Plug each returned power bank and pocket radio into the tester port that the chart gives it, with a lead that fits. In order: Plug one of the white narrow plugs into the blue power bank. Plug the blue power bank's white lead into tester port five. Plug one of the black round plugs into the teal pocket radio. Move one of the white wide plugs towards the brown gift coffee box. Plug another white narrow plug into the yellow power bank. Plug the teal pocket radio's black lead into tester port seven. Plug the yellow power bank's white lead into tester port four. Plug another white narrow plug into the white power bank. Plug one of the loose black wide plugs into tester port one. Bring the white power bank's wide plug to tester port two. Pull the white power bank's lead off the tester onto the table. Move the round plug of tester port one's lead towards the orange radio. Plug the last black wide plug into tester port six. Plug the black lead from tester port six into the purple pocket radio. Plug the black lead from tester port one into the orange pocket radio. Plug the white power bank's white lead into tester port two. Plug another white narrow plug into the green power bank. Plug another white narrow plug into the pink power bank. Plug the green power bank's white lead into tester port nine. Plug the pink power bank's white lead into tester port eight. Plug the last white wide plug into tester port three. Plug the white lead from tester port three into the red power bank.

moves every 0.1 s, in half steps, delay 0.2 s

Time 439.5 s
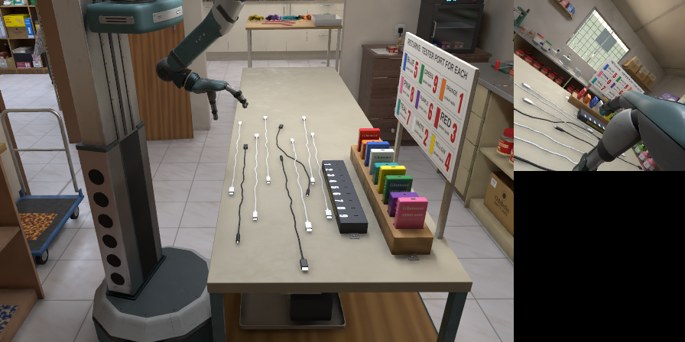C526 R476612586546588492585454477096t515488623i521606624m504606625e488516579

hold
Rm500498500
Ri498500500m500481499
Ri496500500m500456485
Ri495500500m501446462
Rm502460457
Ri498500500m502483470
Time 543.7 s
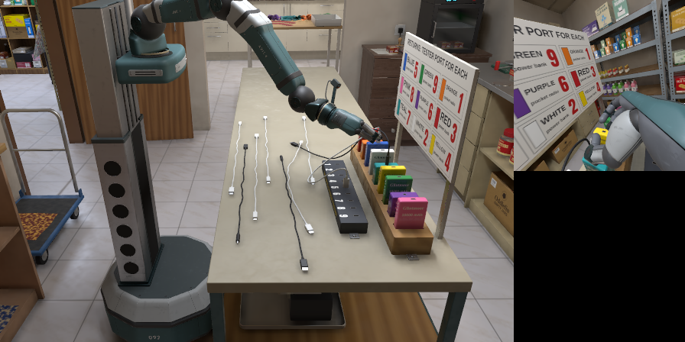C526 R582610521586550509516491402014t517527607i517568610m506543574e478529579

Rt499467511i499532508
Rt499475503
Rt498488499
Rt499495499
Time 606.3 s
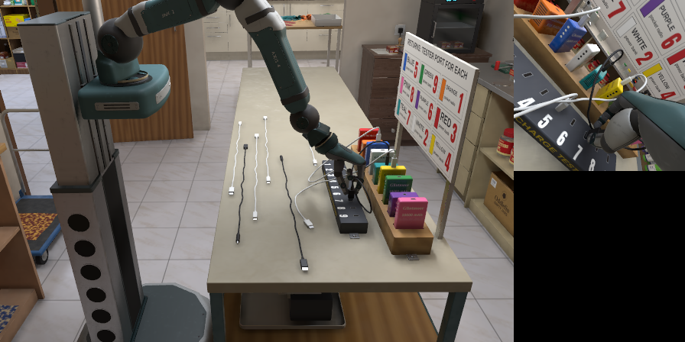C526 R563641503508598482600492497003t515534624i515561625m507545563e487515520

hold
Rt501507498
Rt501506498i501494498m500500501
Rt501505499i501495499m500499502
Rt501504499i501496499m500499503
R501500496500500500500m500499503
R500500492498500500500
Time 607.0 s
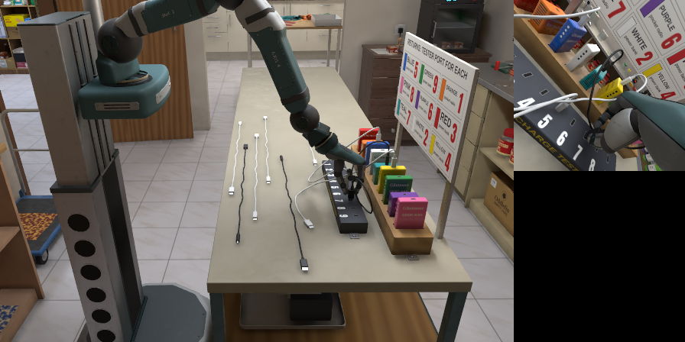C526 R563641503508598482600492497004t515534624i516561626m507544565e487515520

hold
hold
hold
hold
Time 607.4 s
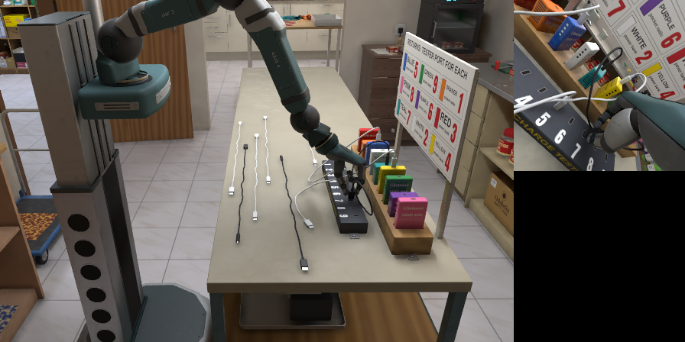C526 R563641502508598481600492497003t515534624i516561626m507544567e487515520

Rt500505499i500495499m500500501
R500500498t501507498i501493498m499500500
R501494498t501508498i501492498m500500499
R503488497502502501500m500501498
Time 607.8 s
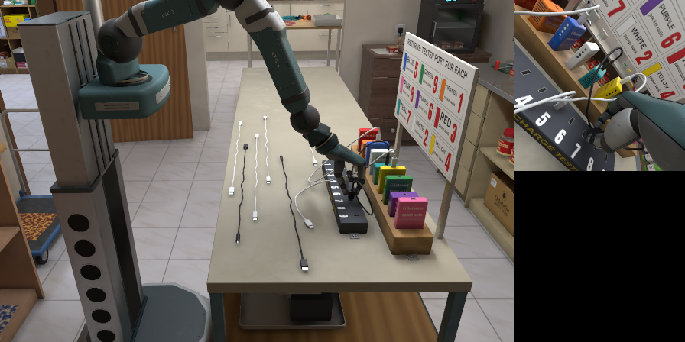C526 R563641502508598481600492497003t515534624i516561626m507544567e487515520

R512482489506506507500t500508498m500501498
R518480481509510510500
R513486486508508506500
R505496495
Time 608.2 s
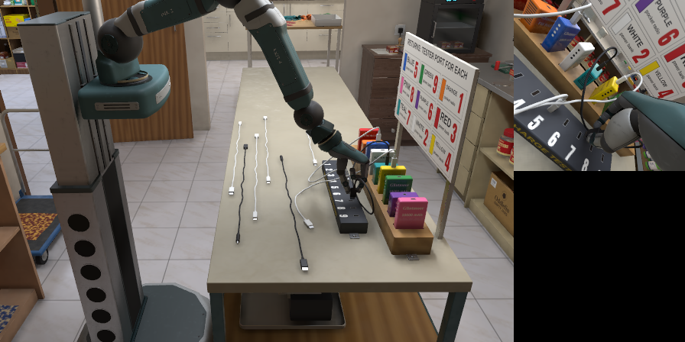C526 R565638500503599485600496493003t515534625i516561626m506545565e486514519

hold
hold
hold
R487508516497496495500t501509497i501491497m500500498
R478514528495494489500
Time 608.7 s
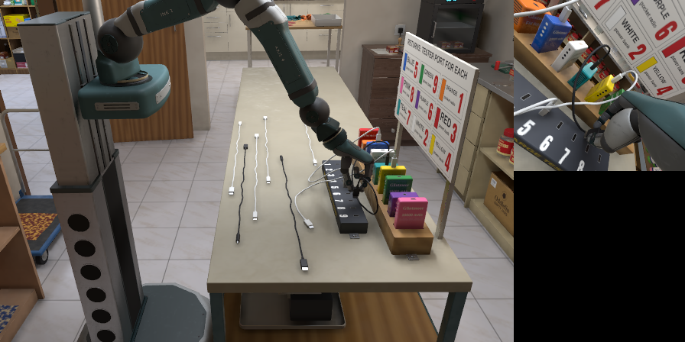C526 R565637500502599486600497491003t515534625i516561626m506545565e486514519

R484514520498496490500
R495512505t501509498
R502508500500500500500
R502504500
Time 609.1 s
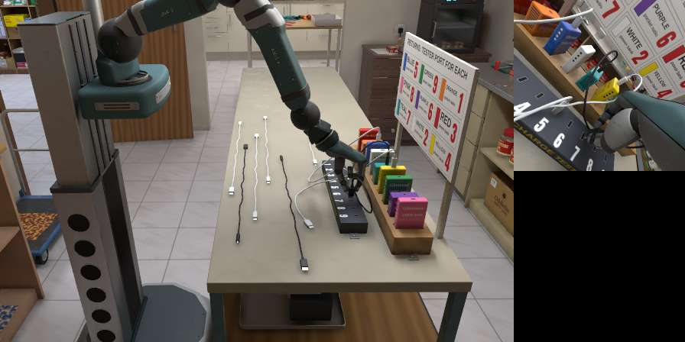C526 R562640503508598484599491494003t515534624i515560625m506545563e486514520

R500502500
R500502500
R501502498
hold
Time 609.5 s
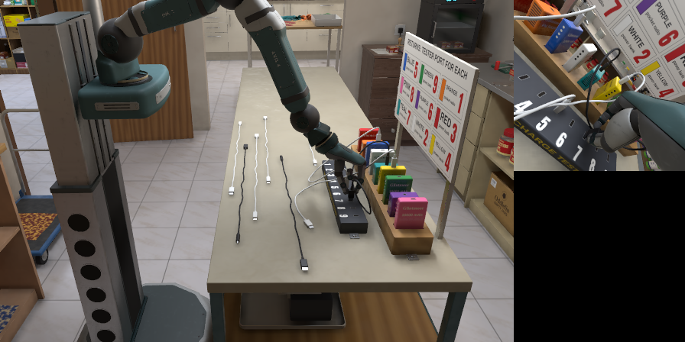C526 R563641503508598484599491494003t515534625i516560625m506545563e487515520

hold
R498500500
hold
hold
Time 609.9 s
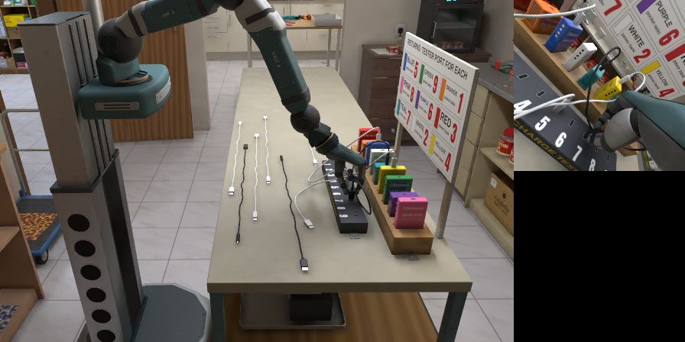C526 R563641503508598484599491494003t515534625i516560625m506545563e487515520

R500498500
R502492500
R503486495
R511482487497498503500
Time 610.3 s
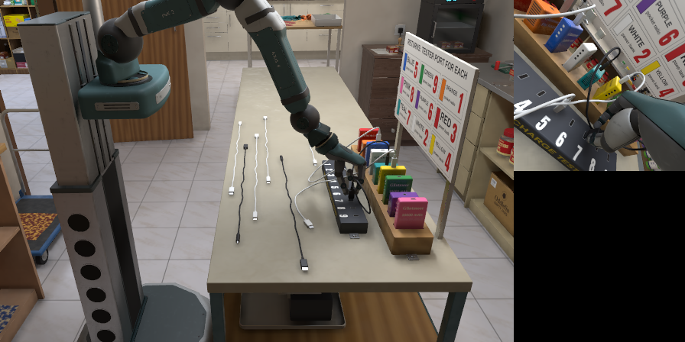C526 R563641503508598484599491494003t515534625i516560625m506545563e487515520

R517484479495494505500
R515490484495496505500
hold
hold
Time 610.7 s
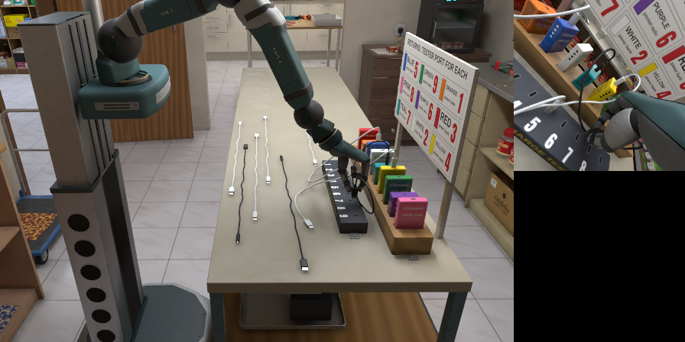C526 R565638500506598481600494497003t515534625i516560625m506545563e486514519

hold
hold
R488508511500500498500
R479514522501498498500
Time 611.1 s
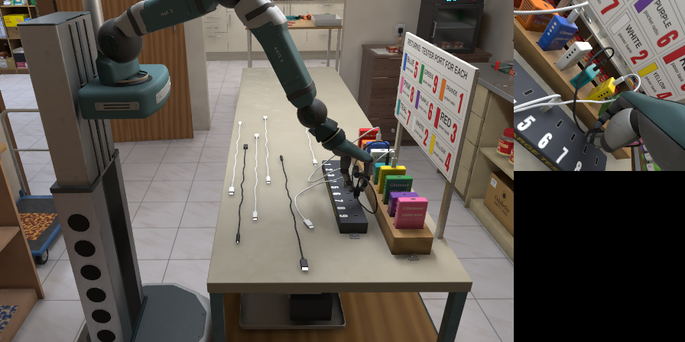C526 R566637500505598481600494497003t515534625i516560625m506545563e486514519

R484514516
R495512505
R500510500500500500500
R502506500
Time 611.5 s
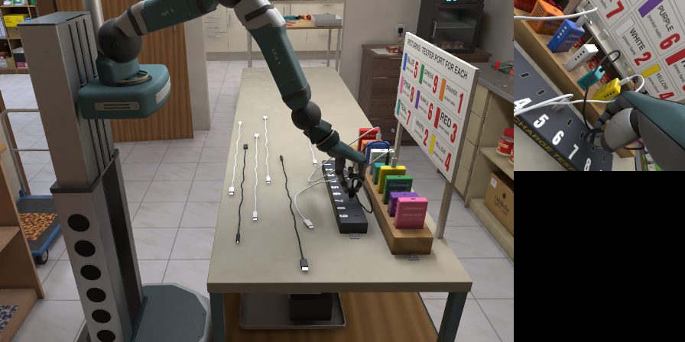C526 R563640502506598481600493498003t515534625i516560625m506545563e486514520

hold
R500502500
hold
hold
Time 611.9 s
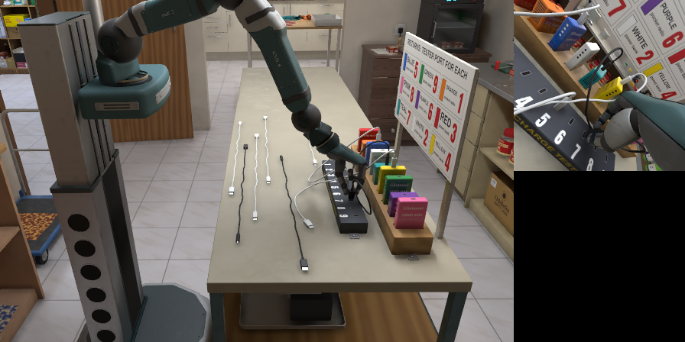C526 R563641502506598481600493498003t515534625i516560625m506545563e487515520

hold
hold
hold
hold
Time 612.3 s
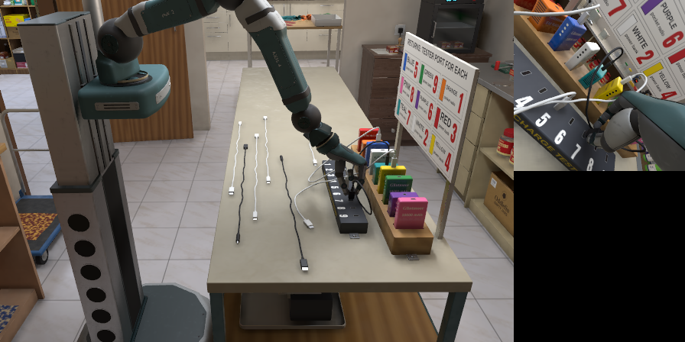C526 R563641502506598481600493498003t515534625i516560625m506545563e487515520

hold
R500498500
R501490498
R503484495
R511484487499500502500
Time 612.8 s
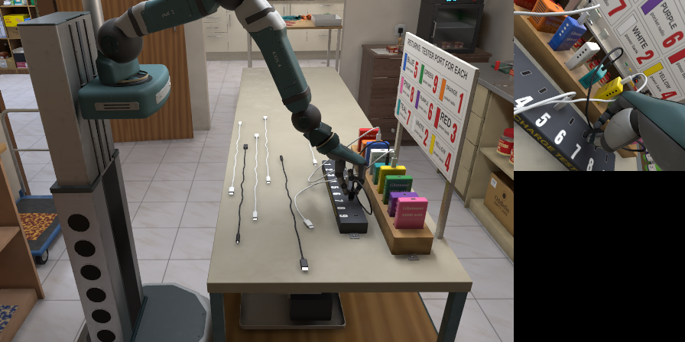C526 R563641502506598481600493498003t515534625i516560625m506545563e487515520

R516486480499500504500
R513492484499500502500
hold
hold
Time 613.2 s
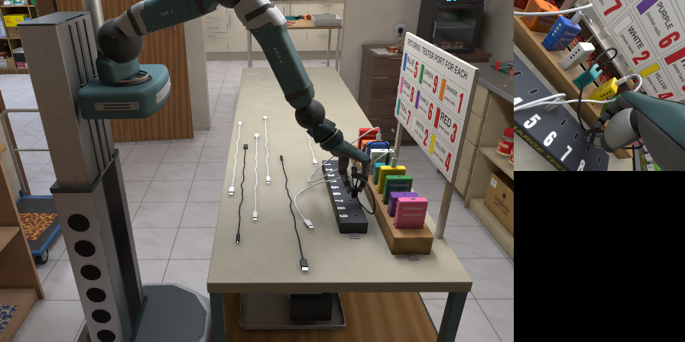C526 R565638499505598481600495498003t515534625i516560625m506545563e486514519

hold
hold
hold
hold
hold
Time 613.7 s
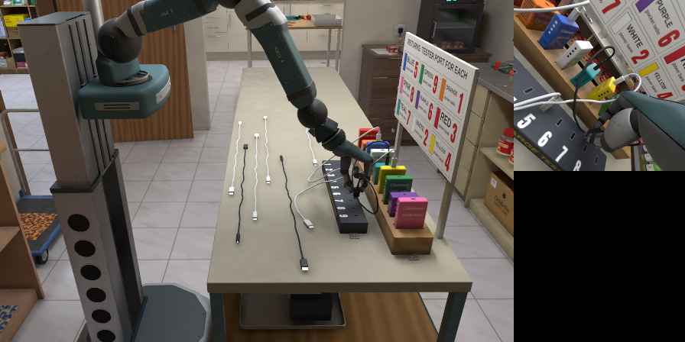C526 R565638499505598480600495498003t515534625i516560625m506545563e486514519

hold
hold
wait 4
R487506516499498496500
R476512529498498492500
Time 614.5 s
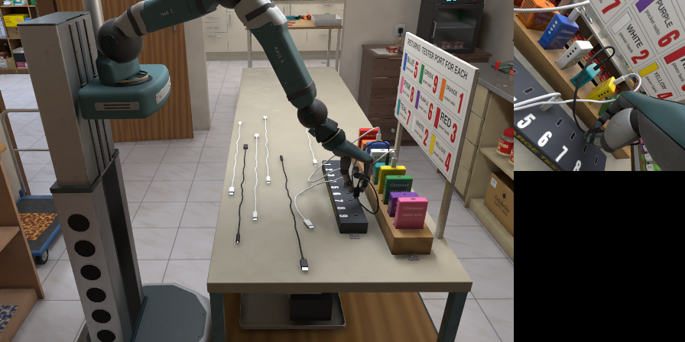C526 R565638499505598480600495498003t515534625i516560625m506545563e486514519

R483514521498498492500
R496512507
R502510500
R502506500
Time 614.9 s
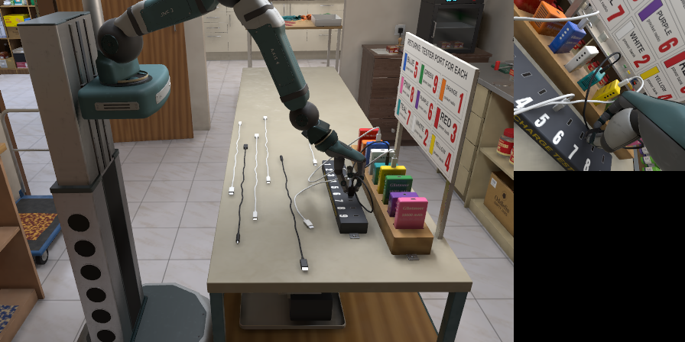C526 R562640503510597480600490499003t515534625i516560625m506545563e486514520

R500504500
hold
hold
hold
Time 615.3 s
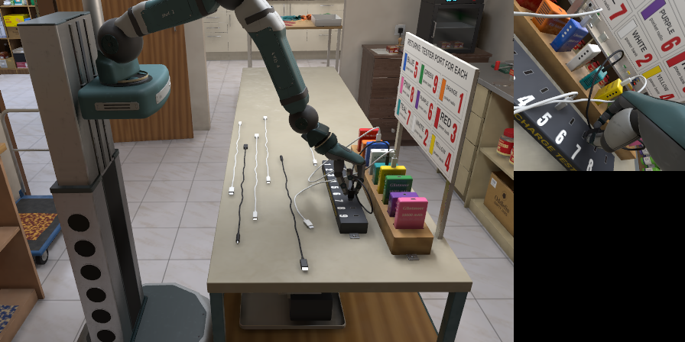C526 R563641503509597480600490499003t515534625i516560625m506545563e487515520

R500500500
Rt501511496i502490497
Rt501515495i502486496
Rt501516495i502486495
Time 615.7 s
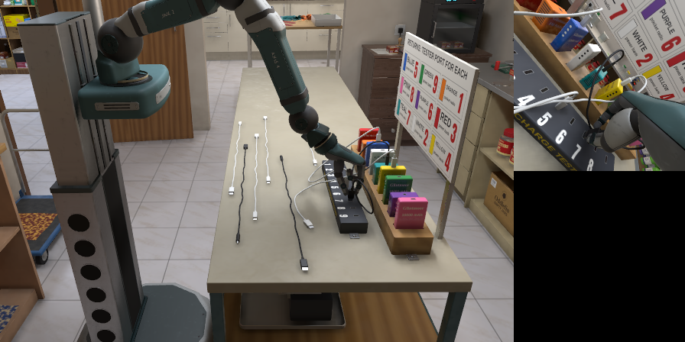C526 R563641503509597480600490499003t515534625i516560625m506545563e487515520

R500500500500500498500i502485495
R498502500
R498504500501502498500
R500506498506506499500
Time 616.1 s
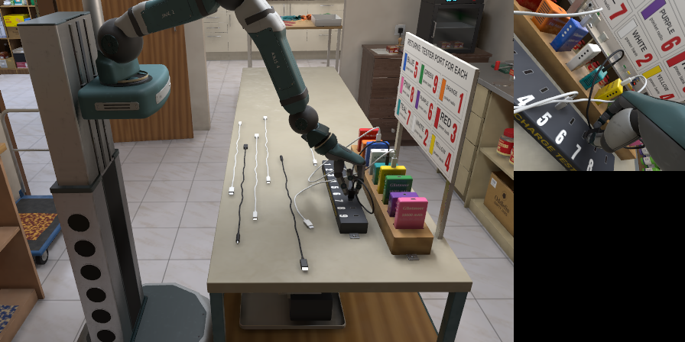C526 R563641503510597479599489499003t515534625i516560625m506545563e487515520

R500510498508508500500
R498512499506508500500t502519493i503482493
Rt503522492i504479492
Rt503525490i504477490
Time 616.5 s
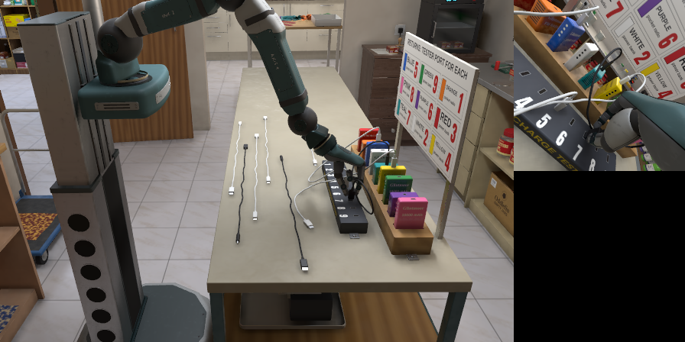C526 R563642503510598483599488495003t515534625i516560625m506545563e487516520

Rt504527488i505474488
Rt504529487i501471486
Rt505514493i500486493m500500499
Rt507516493i502485492
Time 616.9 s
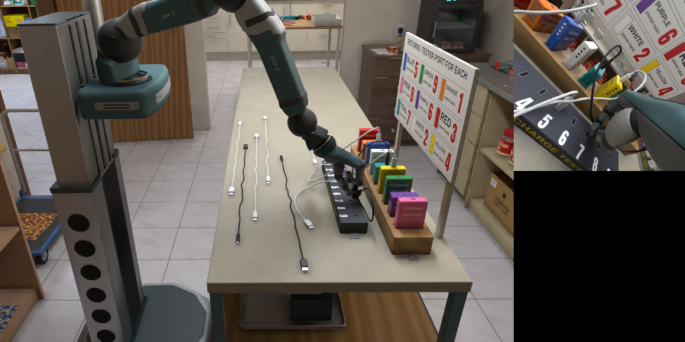C526 R562643503510598484599489494000t511547620i519548622m506545563e487517520

Rt506493505i498508505m500499511
Rt506494505
Rt507497504i499504503
R500500500500500500500t507502500i500497499
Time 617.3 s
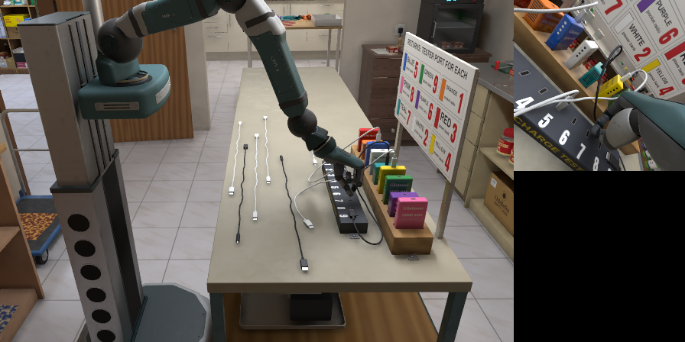C526 R562643503510598484599489494000t508545622i518549624m507543569e487517520

Rt504504499i500495499m500500497
hold
Rm500500497
Rt503505499m500500497
